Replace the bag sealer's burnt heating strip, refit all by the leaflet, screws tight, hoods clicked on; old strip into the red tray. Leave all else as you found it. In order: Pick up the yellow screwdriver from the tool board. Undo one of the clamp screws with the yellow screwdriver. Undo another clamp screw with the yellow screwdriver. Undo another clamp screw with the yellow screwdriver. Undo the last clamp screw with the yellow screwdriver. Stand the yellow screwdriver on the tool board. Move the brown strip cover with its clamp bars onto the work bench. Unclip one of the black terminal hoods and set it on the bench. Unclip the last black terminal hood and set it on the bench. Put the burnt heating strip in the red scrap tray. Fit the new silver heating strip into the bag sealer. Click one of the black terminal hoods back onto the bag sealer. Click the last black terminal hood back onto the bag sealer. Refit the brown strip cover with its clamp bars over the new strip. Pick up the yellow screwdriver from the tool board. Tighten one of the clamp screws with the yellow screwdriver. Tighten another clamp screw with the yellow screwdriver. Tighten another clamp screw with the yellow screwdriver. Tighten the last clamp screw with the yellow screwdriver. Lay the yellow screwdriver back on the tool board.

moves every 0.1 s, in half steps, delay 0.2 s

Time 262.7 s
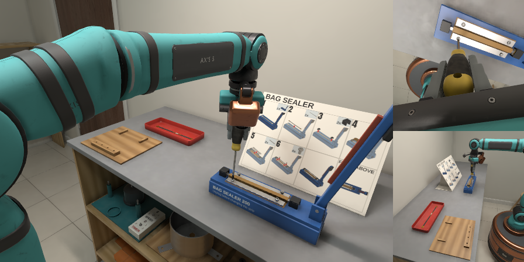C524 R527573402500600500599500513033

R498498499501356498500
R498498499501356498500
R499498499501356499500
R499496498500356500500
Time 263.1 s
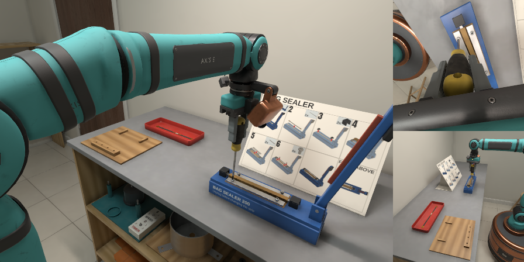C524 R527574402500600500568500574033

R497496499500356500500
R498496498500356500500
R496498498500356500500
R498498499500356500500
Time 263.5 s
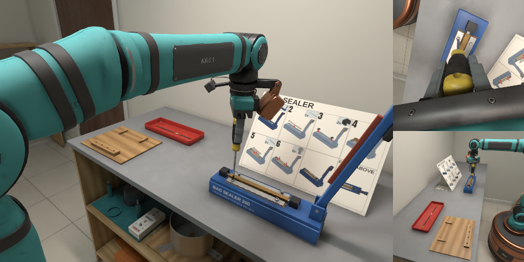C524 R527574402500600500483500599033

R498498499500356500500
R498496499502356501500
R497496497501356502500
R498496496501356502500
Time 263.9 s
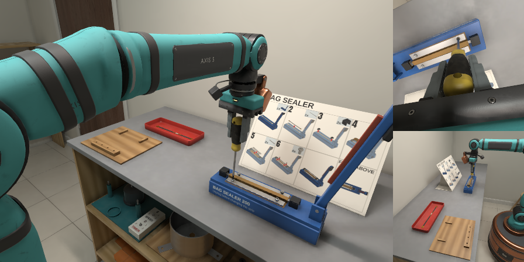C524 R527574402500600500417500556033

R498498499500356500500
R498498498500356500500
R498498498500356500500
R499496497500356500500
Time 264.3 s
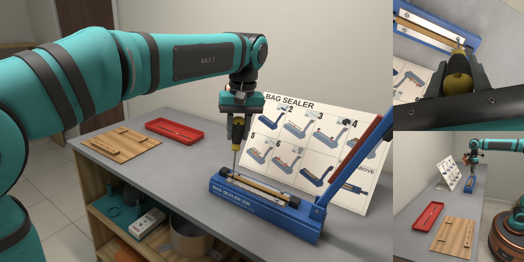C524 R527574402499600500401499489033

R499496497500358500500
R498500499500384500500
R499506498500428500500
R497508499500496500500
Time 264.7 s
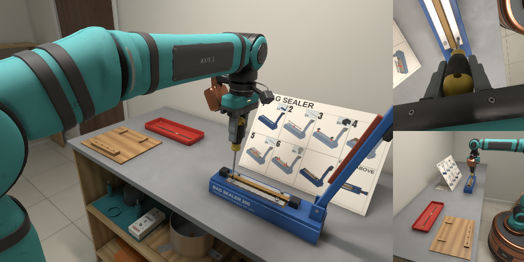C524 R527574402500600500447500415033

R497506499500562500500
R497502499500610500500
R497502499500634500500
R497502500500642500500
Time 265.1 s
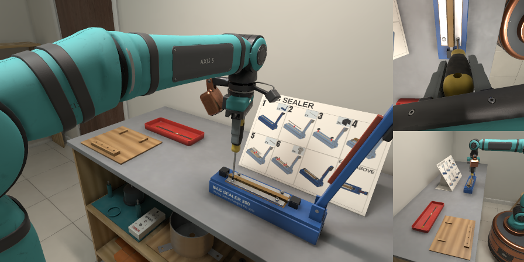C524 R527574402500600499448500415033

R499502499500644500500
R498502499500646500500
R498502499500646500500
R498502500500646500500
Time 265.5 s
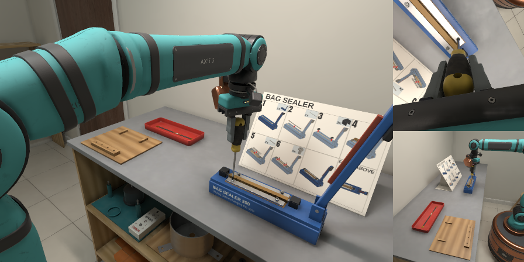C524 R527574402500600499403500475033

R498502498500646500500
R498502499500646500500
R499502498500646500500
R499502498500646500500
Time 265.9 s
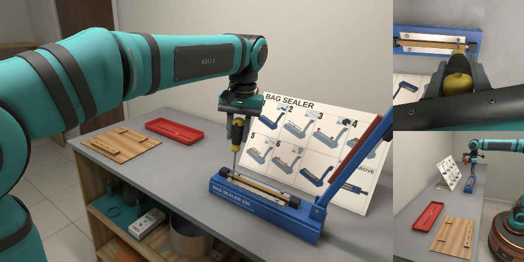C524 R527574402499600499415500553033

R498502499500646500500
R498502499500646500500
R498502499500646500500
R498502500500646500500
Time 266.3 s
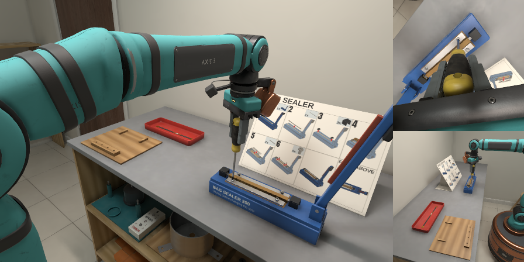C524 R527574402499600500470500595033

R498502498500646500500
R499502498500648500500
R499502498500648500500
R499502498500646500500
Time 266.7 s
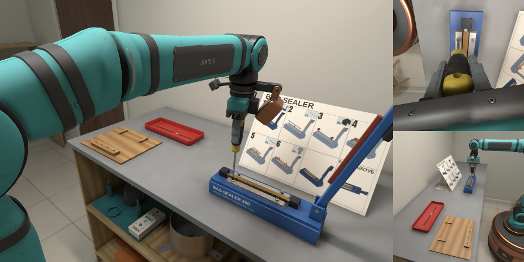C524 R527575402500600500548500588033

R498502499500646500500
R499502497500646500500
R499502498500646500500
R498502498500626500500
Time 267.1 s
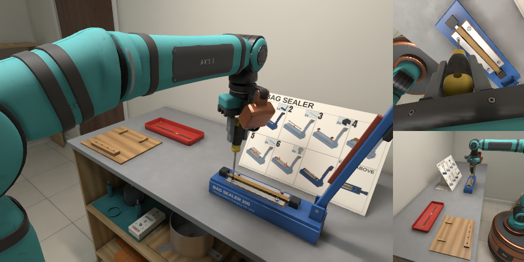C524 R527575402500600500597500526033

R498502498500584500500
hold
hold
hold
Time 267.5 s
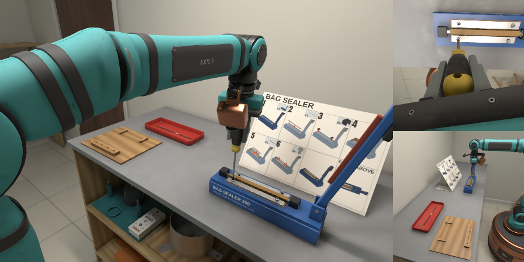C524 R527575402501600500589499455033

hold
R499494498
R499490498500494500500
R499488498500456500500
R499490498502412499500
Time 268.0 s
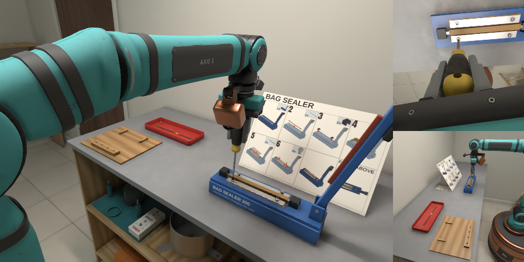C524 R527575402500600500588500452033

R497494499502378499500
R497498499500364500500
R498500498500358498500
R498500498500356498500
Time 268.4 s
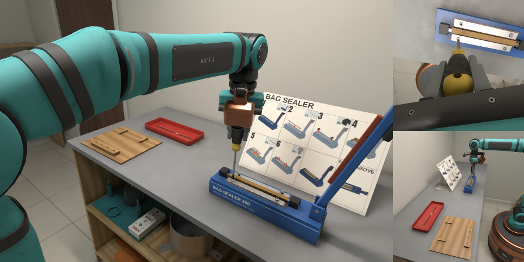C524 R527573402500600501600500497033

R498498499501356498500
R498498499500356500500
R498498499500356500500
R499498498500356500500
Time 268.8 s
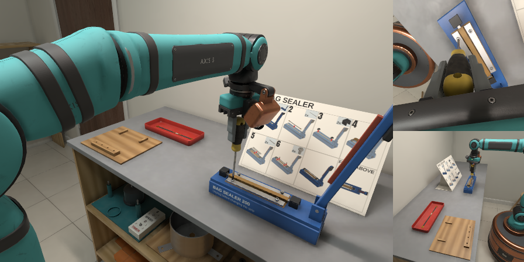C524 R527574402500600501572499570033

R497496499500358500500
R498496499502358499500
R498496498500356500500
R498498498502356500500
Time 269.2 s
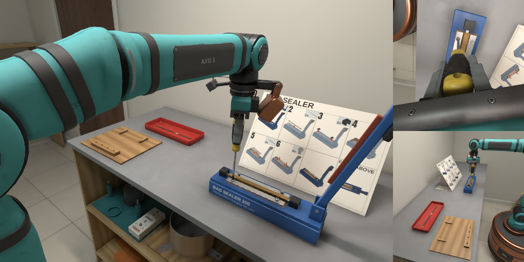C524 R527574402499600500510500600033

R499498497500356500500
R498498499500356500500
R497496497500356500500
R496496498500356500500
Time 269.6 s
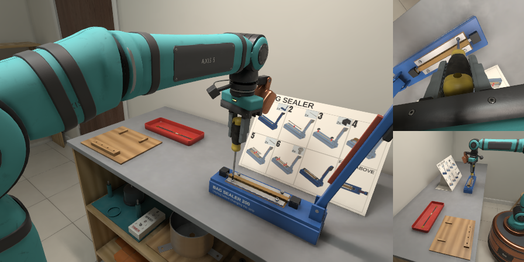C524 R527574402499600500428500569033

R496496497500356500500
R498498499500356500500
R498498498500356500500
R498498498500356500500
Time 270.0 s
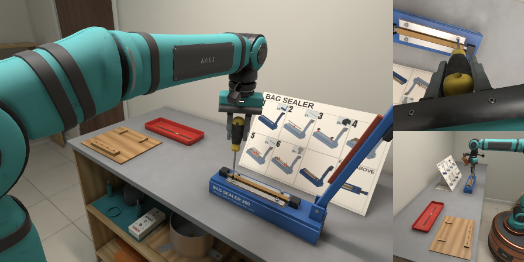C524 R527574402500600499400500495033

R499496497500356500500
R499496497499360502500
R499502499499392501500
R499506498
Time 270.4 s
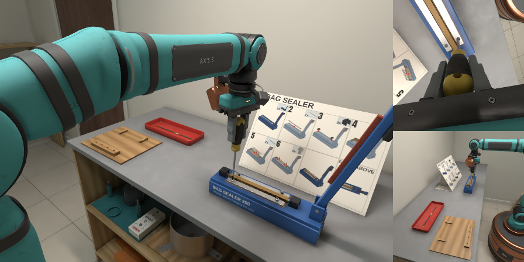C524 R527574402500600500434500425033

R499508498500510500500
R497504499500572500500
R497504499500616500500
R497502499500636500500
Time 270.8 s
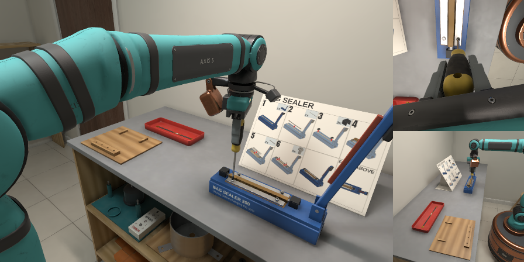C524 R527574402500600499463499407033

R499502498500644500500
R498502499500646500500
R498502499500646500500
R498502499500646500500
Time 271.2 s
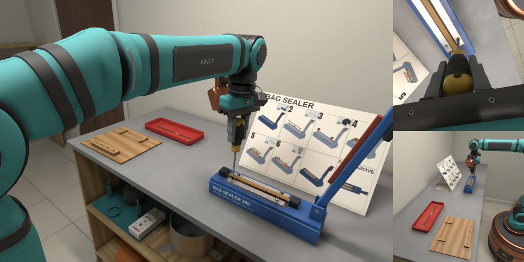C524 R527575402500600499408499460033

R498502500500646500500
R498502498500646500500
R498502499500646500500
R499502498500646500500
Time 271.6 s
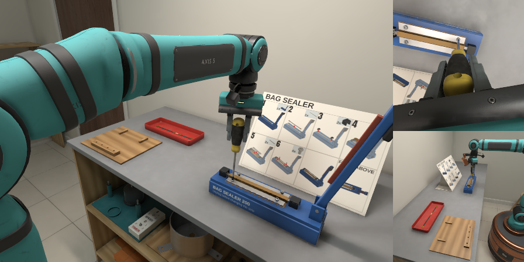C524 R527575402499600499408499539033

R499502498500646500500
R498502499500646500500
R498502499500646500500
R498502499500646500500
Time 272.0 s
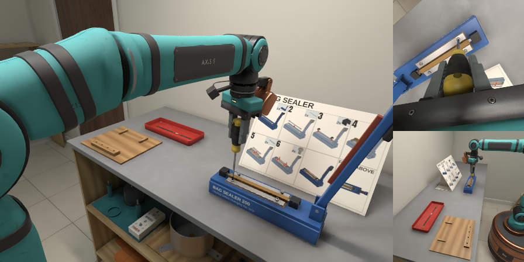C524 R527575402499600500464500593033

R498502500500646500500
R498502498500646500500
R499502498500646500500
R499502498500646500500
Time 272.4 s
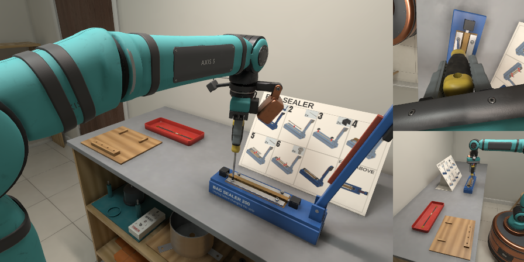C524 R527575402499600500543500590033

R499502499500646500500
R498502499500646500500
R499502497500646500500
R498502498500646500500
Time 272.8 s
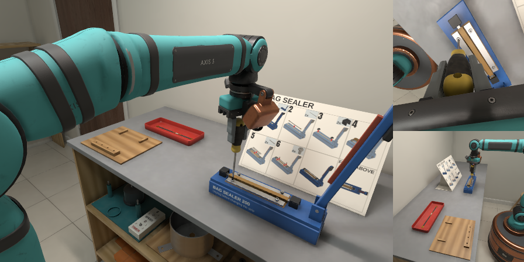C524 R527575402500600500595500532033

R498498498500618500500
R498492498500574500500
R499488498500506500500
R499488498500440500500
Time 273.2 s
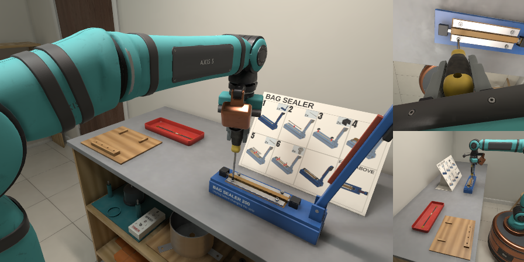C524 R527575402501600500591500459033

R499492498500392500500
R497498499500368500500
R498500498502360500500
R498500498502356500500
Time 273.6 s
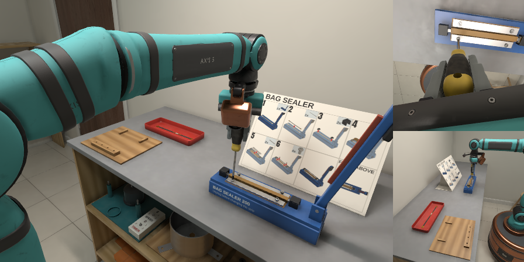C524 R527574402500600500598500479033

R498498498500356498500
R498498499501356498500
R498498499501356498500
R497498500500356500500
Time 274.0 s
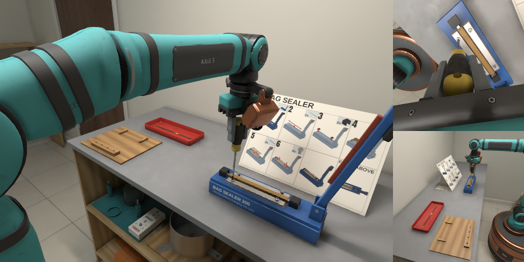C524 R527574402500600501577500563033

R497496499500356500500
R497496499500356500500
R498496498500356500500
R498498498500356500500
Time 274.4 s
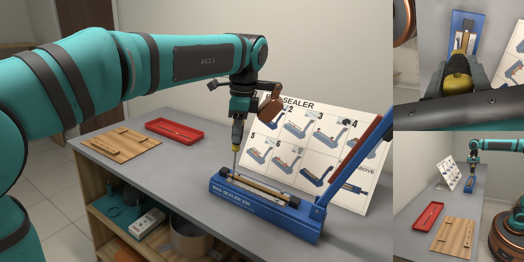C524 R527574402499600500507500600033

R499498498502356500500
R498498499502356501500
R498496499502358501500
R497496497500358500500
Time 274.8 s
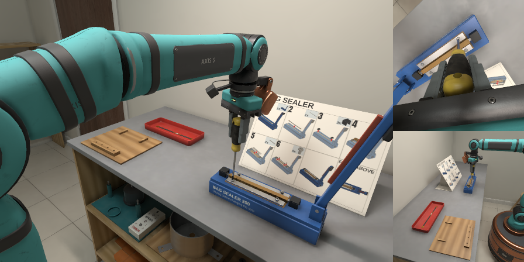C524 R527574402499600500433500574033

R498496497500356500500
R497498497500356500500
R498498498500356500500
R498498498500356500500
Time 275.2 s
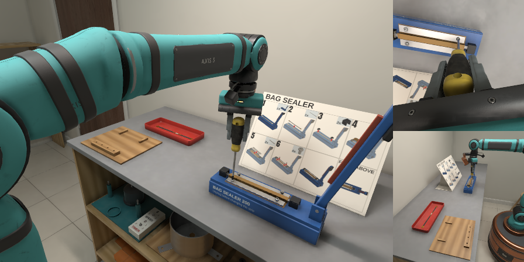C524 R527574402499600499400499503033

R499496498500356500500
R499496497500356500500
R498500499500376500500
R499504498500418500500
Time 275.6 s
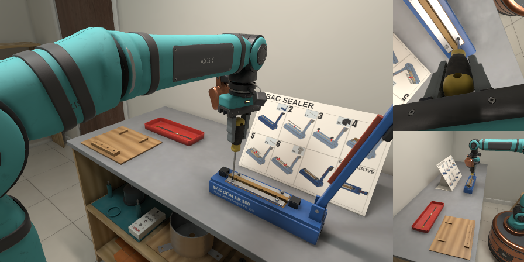C524 R527574402500600499422499438033

R499508498
hold
hold
hold
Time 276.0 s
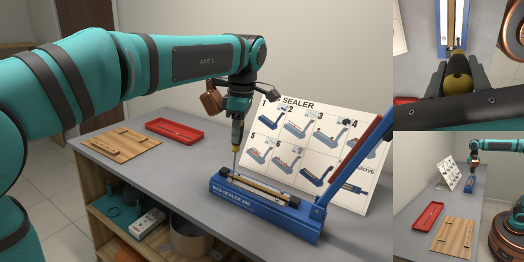C524 R527575401500600499466500406033

hold
R497502499500546500500
R497502499500590500500
R497502499500628500500
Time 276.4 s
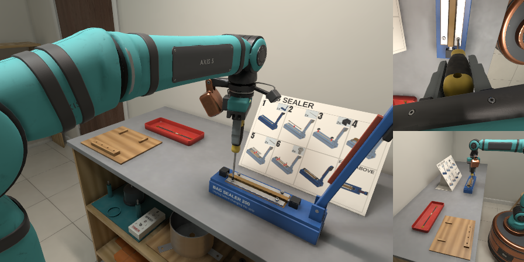C524 R527575401500600499467500406033

R497502499500640500500
R497502500500644500500
R498502499500646500500
R498502499500646500500
